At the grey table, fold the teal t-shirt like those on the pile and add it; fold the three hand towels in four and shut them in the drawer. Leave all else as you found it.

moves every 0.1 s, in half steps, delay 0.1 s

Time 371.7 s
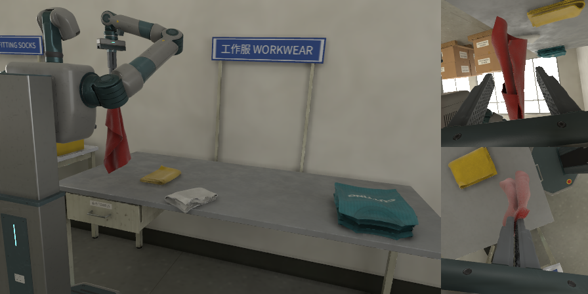C513 R362503643500600500426500433004e441460622 L314577681577535446557500582070e208532654

hold
hold
R503498497
hold
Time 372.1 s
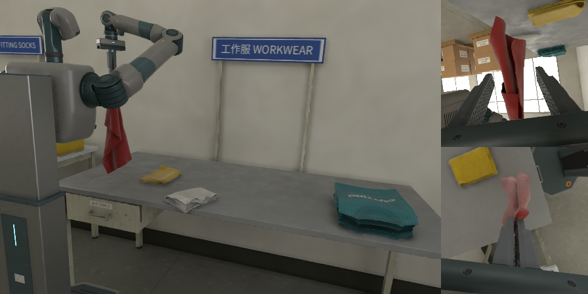C513 R362503643501600500427500431004e440460622 L314577681577534446557500582070e208532654

hold
hold
hold
R503500495
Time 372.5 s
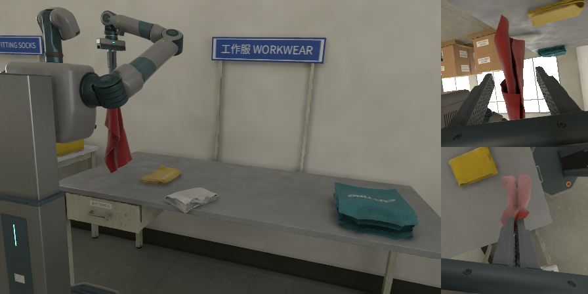C513 R362503643500600500427500431004e441460622 L314577681577534446557500582070e208532654

hold
hold
hold
hold
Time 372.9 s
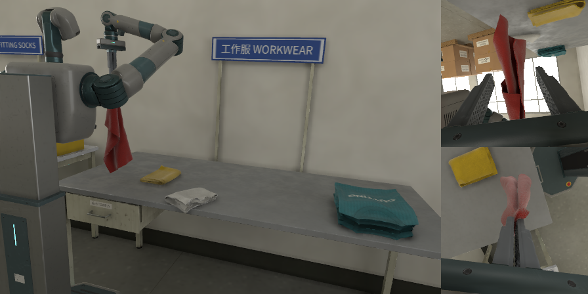C513 R363504643500600500427500431004e441461622 L314577681577534446557500582070e208532654

hold
hold
hold
hold
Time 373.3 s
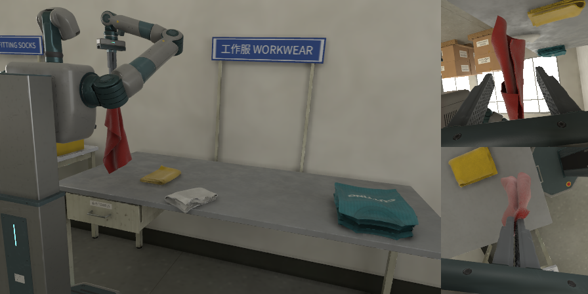C513 R362504643500600500427500431004e441461622 L314577681577534446557500582070e208532654

hold
hold
hold
hold
